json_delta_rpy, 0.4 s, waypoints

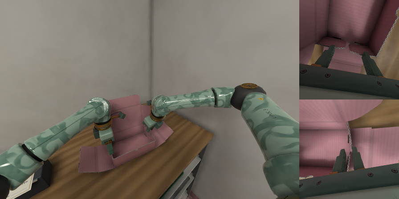R 557 -250 82, 37 9 -92, 23 -97 0, 17. L 554 -31 79, -1 0 -100, -100 -1 1, 69. Base. Camera 174 -44 484, 79 -42 -44, -47 -88 0

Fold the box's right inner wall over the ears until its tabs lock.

{"right": {"position": {"x": -2.0, "y": -67.1, "z": 30.0}, "rotation": {"roll": 0.7, "pitch": 9.6, "yaw": -4.7}, "grip": 0.07}, "left": {"position": {"x": 0.0, "y": 0.0, "z": -10.0}, "rotation": {"roll": 0.2, "pitch": 0.3, "yaw": 0.6}}, "base": {"forward": 0.1, "left": 0.0, "turn_left": 0.0}}
